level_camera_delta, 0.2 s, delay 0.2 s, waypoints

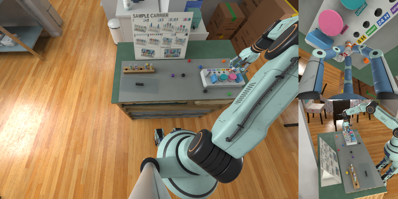R 602 570 466, 1 100 0, -24 0 97, 22, tips 0 -19 147, 17 9 147, -17 9 146. Base. Camera 1493, 0 93 36, 100 0 0

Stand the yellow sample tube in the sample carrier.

R481481501500501500501t500500501i500500500m500500500 B500500500
